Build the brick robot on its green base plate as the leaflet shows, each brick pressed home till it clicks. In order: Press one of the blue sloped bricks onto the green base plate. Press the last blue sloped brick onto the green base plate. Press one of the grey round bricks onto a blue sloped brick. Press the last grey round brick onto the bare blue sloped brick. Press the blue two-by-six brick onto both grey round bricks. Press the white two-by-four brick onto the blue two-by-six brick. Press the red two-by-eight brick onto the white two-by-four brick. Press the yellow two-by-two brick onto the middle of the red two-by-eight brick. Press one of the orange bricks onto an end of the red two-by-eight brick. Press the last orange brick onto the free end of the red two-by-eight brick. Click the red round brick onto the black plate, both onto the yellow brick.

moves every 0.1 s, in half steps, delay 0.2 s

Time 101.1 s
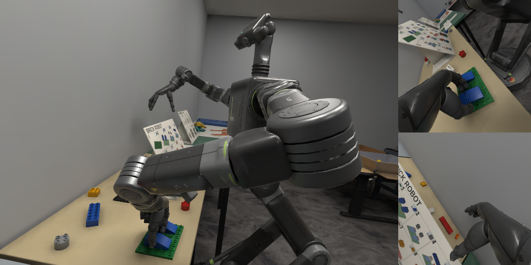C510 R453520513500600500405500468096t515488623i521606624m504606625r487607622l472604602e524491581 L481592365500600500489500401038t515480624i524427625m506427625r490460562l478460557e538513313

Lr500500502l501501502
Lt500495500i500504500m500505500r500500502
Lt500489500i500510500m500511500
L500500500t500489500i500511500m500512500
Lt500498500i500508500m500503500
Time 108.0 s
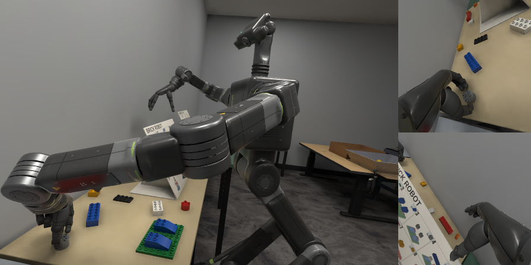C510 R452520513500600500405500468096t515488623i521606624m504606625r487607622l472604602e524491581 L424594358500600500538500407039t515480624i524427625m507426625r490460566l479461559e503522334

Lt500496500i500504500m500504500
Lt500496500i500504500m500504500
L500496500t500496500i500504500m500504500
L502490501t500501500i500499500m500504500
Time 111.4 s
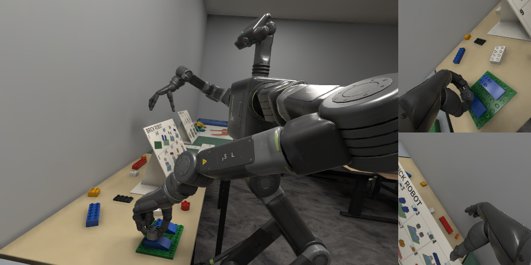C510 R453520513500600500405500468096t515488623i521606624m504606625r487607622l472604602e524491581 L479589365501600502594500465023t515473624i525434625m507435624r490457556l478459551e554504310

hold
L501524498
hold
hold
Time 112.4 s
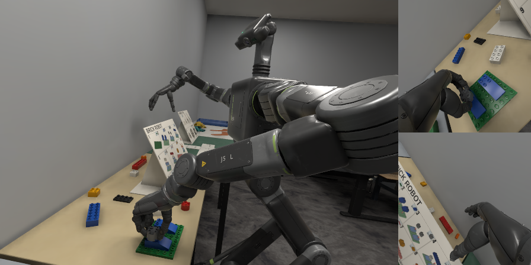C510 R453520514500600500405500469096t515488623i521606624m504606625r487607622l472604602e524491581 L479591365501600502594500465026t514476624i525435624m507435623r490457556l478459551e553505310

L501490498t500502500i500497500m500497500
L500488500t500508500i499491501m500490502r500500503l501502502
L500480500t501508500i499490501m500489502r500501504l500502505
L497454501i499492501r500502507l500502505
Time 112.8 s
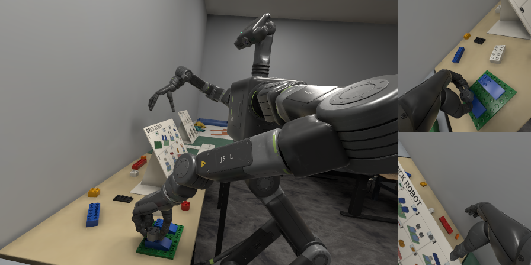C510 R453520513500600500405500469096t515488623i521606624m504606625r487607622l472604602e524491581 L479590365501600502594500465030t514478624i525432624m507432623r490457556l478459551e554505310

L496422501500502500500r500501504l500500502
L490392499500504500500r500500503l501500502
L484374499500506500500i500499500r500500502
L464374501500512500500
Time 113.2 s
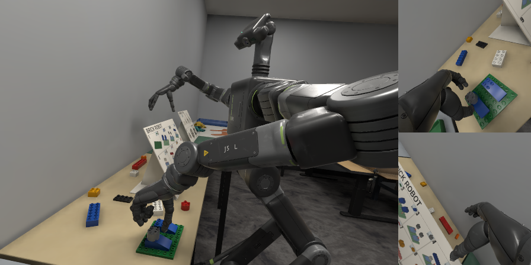C510 R453520513500600500405500468096t515488623i521606624m504606625r487607622l472604602e524491581 L479581365501600502594500465048t515485624i524422626m507422625r490459562l478461556e557502310

L443388500498516499500r500500502l500500502
L410414497498520499500r500501501
L389438497500524500500r500501501e401506505
L387458498500524500500r500501501e397502512
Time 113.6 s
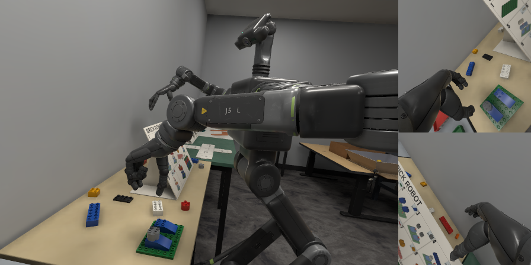C510 R453520513500600500405500469096t515488623i521606624m504606625r487607622l472604602e524491581 L470554364501600501590500457049t515486624i524421626m507421625r490459565l479461558e553501310

L404472497497522501500e413496515
L433486499497518501500
L460490499499514502500
L483494501
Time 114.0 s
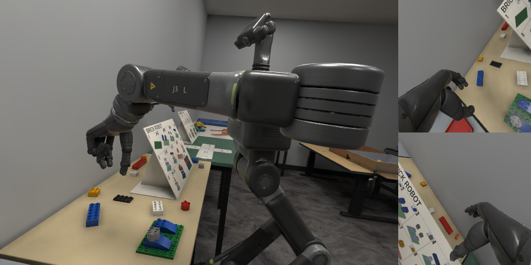C510 R453520513500600500405500468096t515488623i521606624m504606625r487607622l472604602e524490581 L451547364501600501583499444049t515486624i524421626m507421625r490460566l479461559e538501312

L496498499
hold
hold
hold
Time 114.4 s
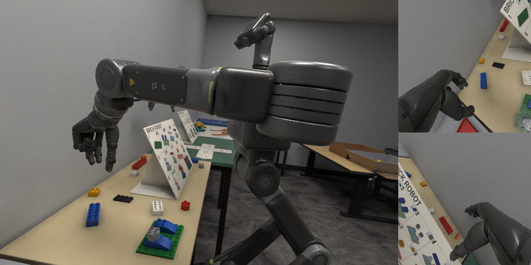C510 R453520513500600500405500468096t515488623i521606624m504606625r487607622l472604602e524490581 L446546364500600500579500439049t515486624i524421626m507421625r490460566l479461559e533501313

hold
B499500500
B491499501
B480497504
B472495505
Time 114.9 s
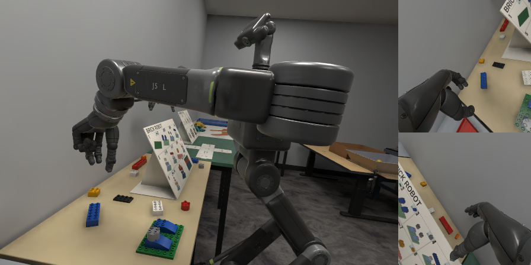C510 R453520513500600500405500469096t515488623i521606624m504606625r487607622l472604602e524490581 L446546363500600500579500439049t515486624i524421626m507421625r490460566l479461559e533501313

B475495504
L505496504499500502500 B487498502
hold
L480510495
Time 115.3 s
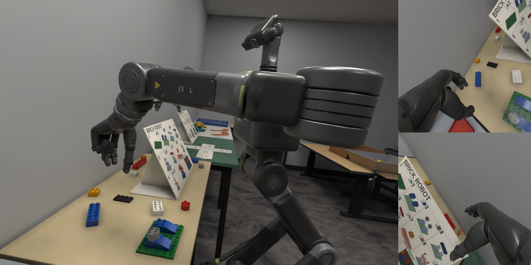C510 R464519515499600500405499467096t515488623i521606624m504606625r487607622l472604602e533491583 L459545365499600500580501440049t515486624i524421626m507421625r490460566l479461559e545501316

hold
hold
hold
hold
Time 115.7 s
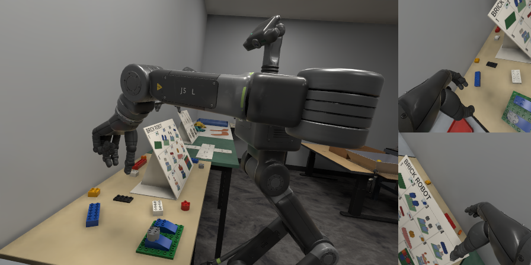C510 R460521514501600500406501467096t515488623i521606624m504606625r487607622l472604602e532490583 L455547364500600500580500440049t515486624i524421626m507421625r490460566l479461559e544501316

hold
hold
hold
hold
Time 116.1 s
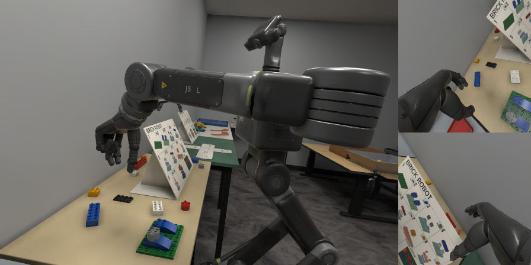C510 R463520515500600500405500467096t515488623i521606624m504606625r487607622l472604602e532491583 L457545365500600500580500440049t515486624i524421626m507421625r490460566l479461559e545501315

Ri501500500r500492501l500498501
Ri502500500m501500500r500462496l502480507
Ri502500500m502500500r502438471l505449498
Rm502500500r502449450l507439471
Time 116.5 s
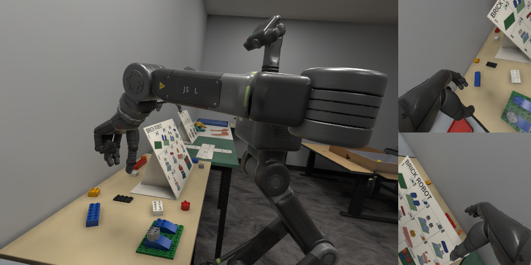C510 R462520515500600500405500467096t515488623i522605624m504606625r487600622l472602603e532490583 L457546365500600500580500440049t515486624i524421626m507421625r490460566l479461559e545501315

Rr503476452l505461452
Rl502488465
Rr500500492l500501484
hold
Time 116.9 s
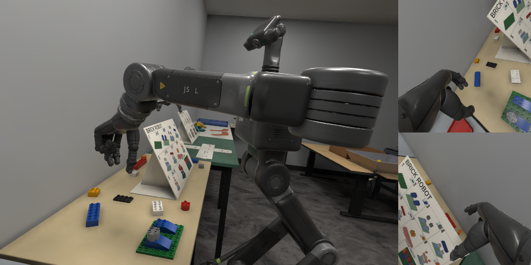C510 R462520515500600500405500467096t515488623i523606624m506606625r490540575l479538577e532490583 L457546365500600500580500440049t515486624i524421626m507421625r490460566l479461559e545501315

R509498503500496500500t500505501i500491501m500494500r500500499l500501497
R523500506500490500500t500511501i500486501m500489500
R550510513498478499500t500511501i501487500m500488500
R581524522496464499500t500512500i501489500m500488500
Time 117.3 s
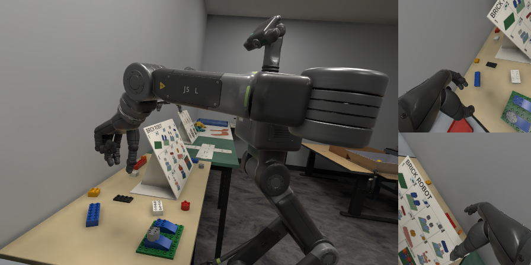C510 R463520515500600500406500466095t515491624i523599625m506603625r490540566l478539560e534491584 L457546365500600500580500440049t515486624i524421626m507421625r490460566l479461559e545501315

R600546530494456498500t500512500i500488500m500488500
R598570534492452497500t500512500i500494500m500488500
R586594534493456495500t500505500i500495500m500494500e618558496
R570610531495462496500t500504500i500497500m500495500e605548490
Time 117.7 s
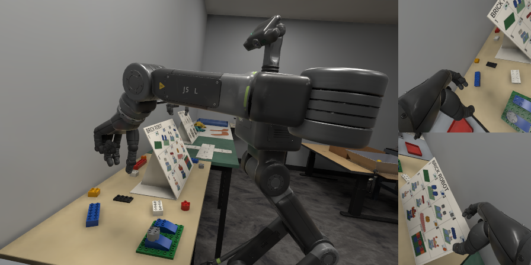C510 R477525519501600498415500447067t515505624i524585625m506588625r490540566l478539560e549499587 L457546365500600500580500440049t515486624i524421626m507421625r490460566l479461559e545501315

R559618525497468497500t500504500i500497500m500497500e589534487
R556624522499476497500m500497500e575518484
R554626515500484500500t500506500i500496500m500497500l501500499e569510484
R554624508503494503500t500501500i500499500m500499500l501500500e560508481
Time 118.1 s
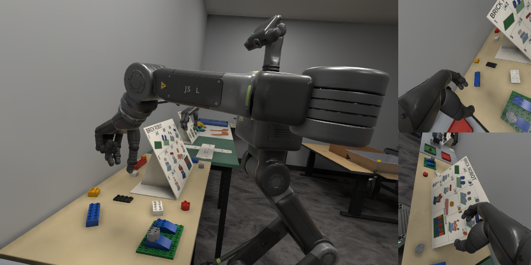C510 R492546525504600495433499426053t515512624i524579625m506580625r490540566l478539560e570509586 L457546365500600500580500440049t515486624i524421626m507421625r490460566l479461559e545501315

R554618502503502503500e555506481
R552608497505508504500i500502500e538488488
R542590494505512504500i500501500e514474496
R533568490505514504500e501470503
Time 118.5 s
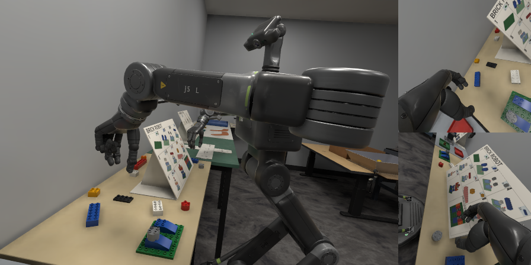C510 R503572527503600497437499422048t515516624i524578625m506578625r490540566l479539560e583511582 L457545365500600500580500440049t515486624i524421626m507421625r490460566l479461559e545501315

R524546491503512503500e496478505
R515528494501508503500e495488502
R508514496e497496501
R503506499502502501500e497500501
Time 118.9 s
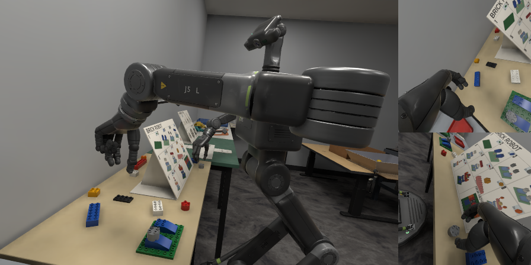C510 R511587526501600499431500428049t515515624i524579625m506578625r490540566l479539560e585506582 L457546365500600500580500440049t515486624i524421626m507421625r490460566l479461559e545501315

hold
L498500499
hold
R497500501t500503500i500497500m500497500
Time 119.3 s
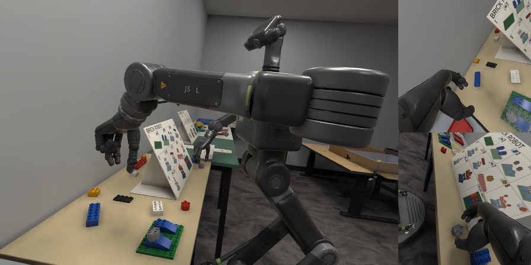C510 R512589525500600500430500429049t515515624i524579625m506578625r490540566l479539560e584505582 L457545365500600500580500440049t515486624i524421626m507421625r490460566l479461559e545501315

R497512501t500505500i500495500m500495500e483498505
R497524501t500505500i500495500m500495500e469492510
R497530501t500504500i500495500m500495500e461488514
R497528501t500504500i500495500m500495500e464494511
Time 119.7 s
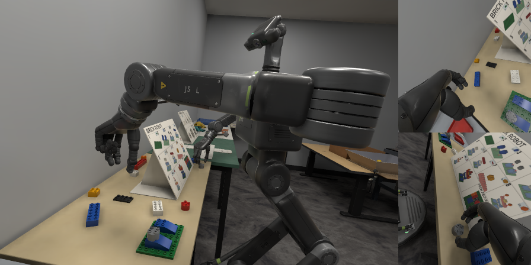C510 R512591526500600500430500429042t515518624i524575625m506575625r490540566l479539560e583505583 L457546365500600500580500440049t515486624i524421626m507421625r490460566l479461559e545501315

R497518501t500504500i500495500m500495500
Rt500504500i500495500m500495500
Rt500504500i500495500m500495500
Rt500505500i500495500m500495500
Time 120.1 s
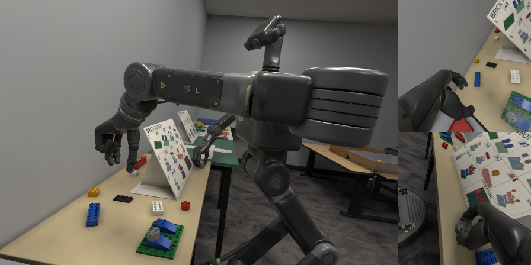C510 R512596526500600500430500429031t515523624i524569625m506568625r490540566l479539560e577503585 L457545365500600500580500440049t515486624i524421626m507421625r490460566l479461559e545501315

R498496499t499500500i500500499m500495500
R497492497t500507499i499496499m500497499e489490500
R493482478499492497500t502520494i498490497m500493496r500501498l500500498e468482508
R487472453499480497500t502526492i498488497m500490495r500500497e437482512
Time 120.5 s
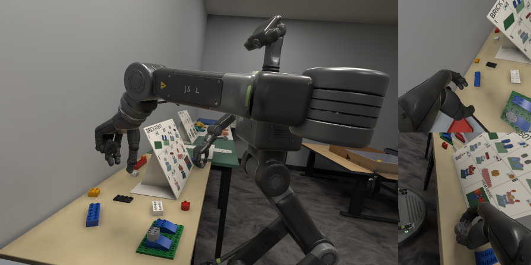C510 R512595526500600500430500429027t515523625i524566625m506564626r490540566l479539560e577503585 L457546365500600500580500440049t515486624i524421626m507421625r490460566l479461559e545501315

R475466415499466497500r500500497l501500497e387492516
R464466384499456496500i498487496r500500497
R459468361498454495500r500500497l501500498e312520487
R459466357498456495500r500500497l500500498e309530465
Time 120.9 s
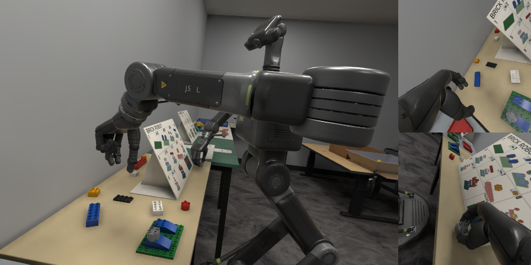C510 R509590514501600499442500418024t515526624i524566625m506564625r490540563l479539557e564500587 L457545365500600500580500440049t515486624i524421626m507421625r490460566l479461559e545501315

R462468353498464495500e315534442
R465466352498470499500r500500497l500500498
R468474353499480502500t502525492i498486496m499489495r500501497l500501498
R471480352499486502500t503528490i498484495m499487494l500501498
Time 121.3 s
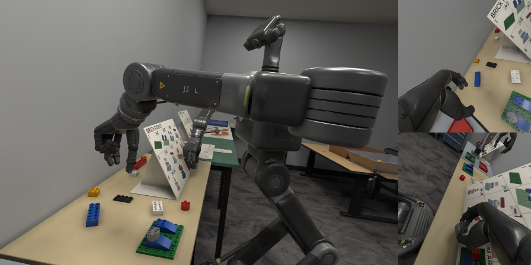C510 R500583484505600499468501405024t515526624i524566625m506564625r490540560l479540555e525506581 L457546365500600500580500440049t515486624i524421626m507421625r490460566l479461559e545501315

R473486351499494504500t503531489i498483495m500486494l500501498
R476490350501500504500t503532488i498482494m500486494r499501499e391536356
R478496350500504506500l500501499e412536351
R479500349500508506500r500502499e430534347
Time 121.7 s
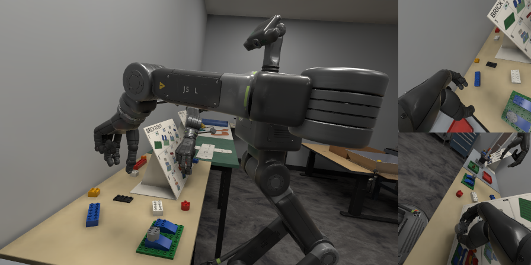C510 R495580454504600500476501403023t515526624i524566625m506563625r490541557l479541552e495513558 L457546364500600500580500440049t515486624i524421626m507421625r490460566l479461559e545501315

R479504349498510506500e452534346
R478506350499512504500e468530347
R475508354499512504500e484526352
R471512357499510504500e497522355
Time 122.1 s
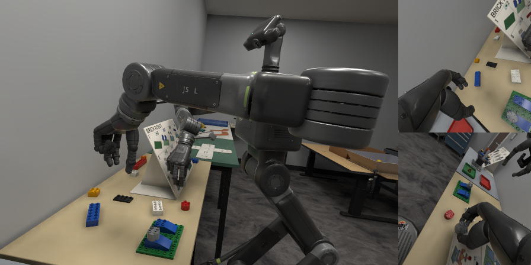C510 R490580423501600500471501404023t515527624i524565625m506563625r490543556l478542551e480519526 L457546364500600500580500440049t515486624i524421626m507421625r490460566l479461559e545501315

R469514369499510504500e507516369
R472514386499510502500e521528391
R474512410497508501500e530544413
R480510436497506501500e534552440
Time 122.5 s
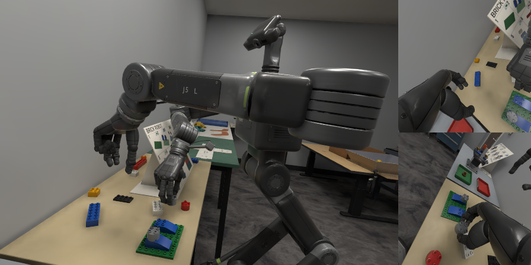C510 R485583394501600501464501407023t515527624i524565625m506563625r490543556l478542551e479523497 L457546364500600500580500440049t515486624i524421626m507421625r490460566l479461559e545501315

R484510461t505532488r499501500e526536460
R489506477499502504500
R493502491t504529490i497484495m500487495
Rt503523493i497487496m500490496r500500499
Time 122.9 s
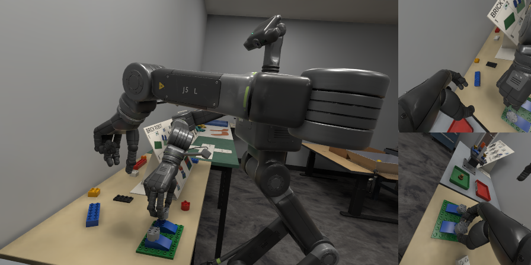C510 R481585381501600500460501408023t515526624i525565625m506563625r490543556l478542551e485531484 L457546364500600500580500440049t515486624i524421626m507421625r490460566l479461559e545501316

hold
hold
hold
hold
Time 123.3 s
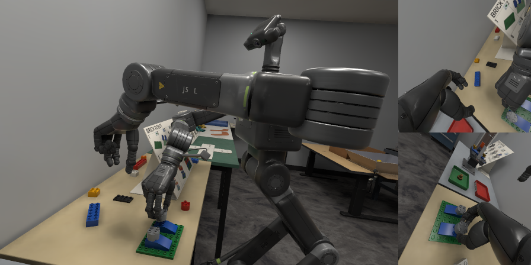C510 R480585380500600500460500408024t516526624i524566626m506563625r490543556l478542551e485532482 L457546364500600500580500440049t515486624i524421626m507421625r490460566l479461559e545501316

R503498503
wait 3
R501502503501498498500
R501506504499494496500
R501508504
R501508504
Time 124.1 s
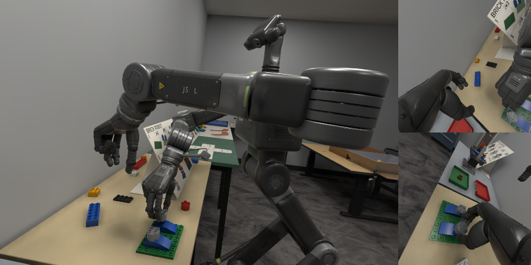C510 R481586381500600500460500408024t516526624i523566626m506563625r490543556l478542551e485532482 L457546364500600500580500440049t515486624i524421626m507421625r490460566l479461559e545501316

R503510503
R502510501
R502510501
R501512503
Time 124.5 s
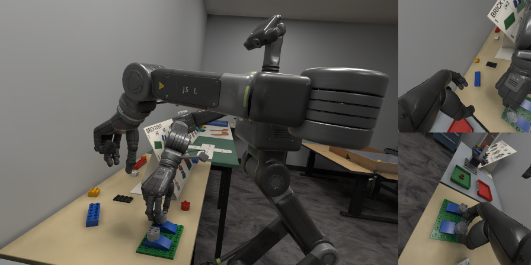C510 R481588381502600500462500407024t516526624i523566626m506563625r490543556l478542551e486533483 L457546364500600500580500440049t515486624i524421626m507421625r490460566l479461559e545501316

R503518503t502527491i498485496m499489496
R501522503t503530489i498484495m499488495
R501518503t503533487i498482494m500487494
Ri498483494m500487495
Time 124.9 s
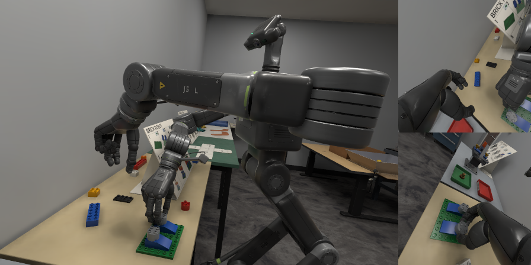C510 R481589381502600499462500407024t516526624i523566626m506563625r490543556l478542551e486534483 L457546365500600500580500440049t515486624i524421626m507421625r490460566l479461559e545501316

Rm500486494
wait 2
R502514505t501517496i499492498m500493498
R502510505t500501500i500500501m500499500
R503504503t500499500i500501500m500501500
R503500503t500499500i500501500m500502500
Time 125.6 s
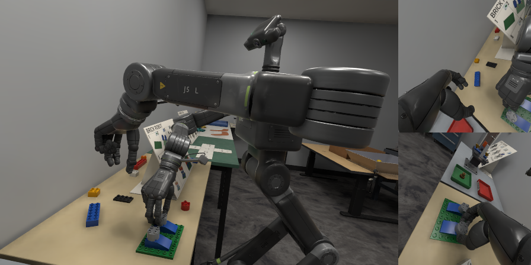C510 R481590381502600499462500407025t515525624i524566626m506563625r490543556l478542551e486534483 L457546364500600500580500440049t515486624i524421626m507421625r490460566l479461559e545501316

R503494503t500498500i500502499m500502500
R501490504t500498500i500502500m500503500
R500482506t500493500i499508500m500510500r500498504l500499503
R499468510501502503500t500492500i499511500m500513500r500499503
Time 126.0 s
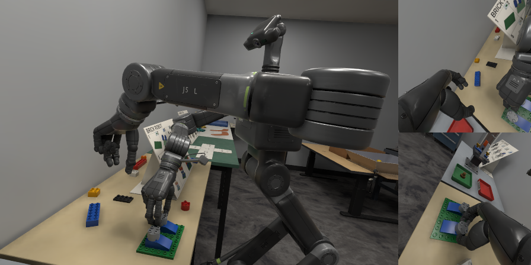C510 R481590381502600500462500407029t515523624i524568625m506565625r490543556l478542551e486534483 L457546364500600500580500440049t515486624i524421626m507421625r490460566l479461559e545501315

R492436523502506505500r500498506l501498506
R484406541506512506500r500499504e471448524
R478384562506516506500l500500503e465432541
R477380577508516507500r500500502l500500502
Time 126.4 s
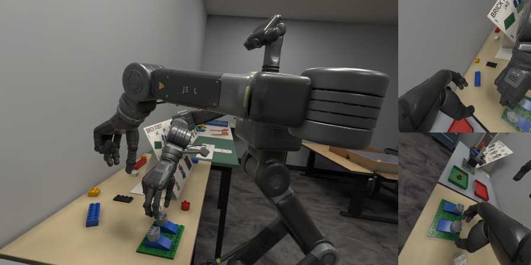C510 R479578385499600501458501409049t515515624i524579625m506578625r490541562l479539557e483528486 L457546364500600500580500440049t515486624i524421626m507421625r490460566l479461559e545501316

R477382590506518506500r500500502
R478386598506518506500r500500502
R482394608505516504500t500501500r500500502l501500501
R481400614504516501500e489440585 L501498503500498500500
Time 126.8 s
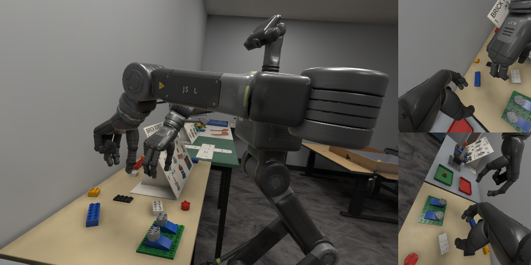C510 R474555402495600505447502415050t515514624i524579625m506579625r490541564l478539559e477515499 L457546364500600500580500440049t515486624i524421626m507421625r490460566l479461559e545501316

R483410621502514501500 L492502510500486500500
R483416628502514501500r500500501 L480508521500470500500
R486428633501514498500 L458524541498450499500
R485438635499512497500 L438538557498432499500
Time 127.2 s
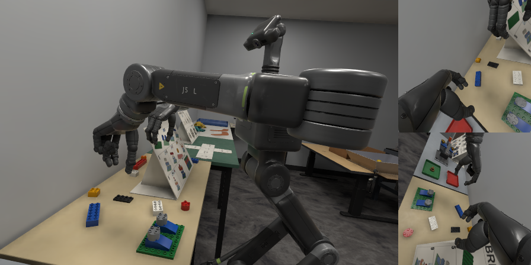C510 R470538423493600507440502420049t515515624i524579625m506579625r490541565l479539559e476507513 L456546365500600500584500445049t515486624i524421626m507421625r490460566l479461559e544501316

R483448640499512497500 L419552574499424502500
R479456645499512497500e558482626 L409560579499422502500
R479464647499512497500e571486624 L416576572499426502500
R478470649497512497500e584496623 L430590562497432501500
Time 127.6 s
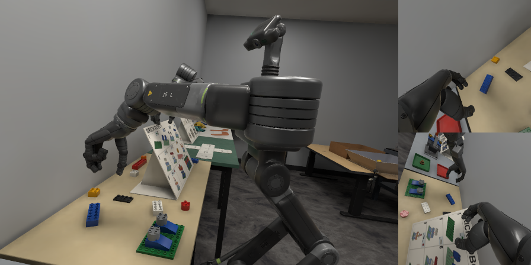C510 R466526453495600506432501427049t515515624i524579625m506579625r490540566l479539559e484501544 L440557379501600501600499495049t515486624i524421626m507421625r490460566l479461559e524505325

R477480646497514497500e593502611 L453602543497448501500
R472484647497514497500 L472602526499464504500
R468488646497514497500 L488590511499476504500
R466496645499514497500 L496576505499484502500
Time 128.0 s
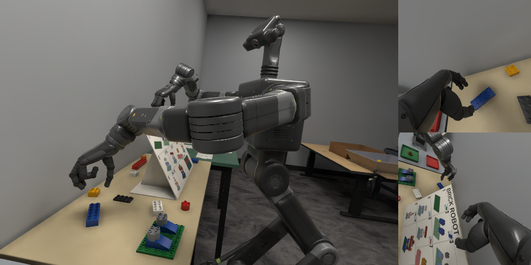C510 R461521480497600504426501432049t515515624i524579625m506579625r490540566l479539559e498501562 L429574388501600500596499530049t515486624i524421626m507421625r490460566l479461559e509513338

R463498644498514499500 L499550502500492500500
R459500642498516499500 L501532498500496500500e494510511
R457502642498516499500 L501516498
R459504636498516499500
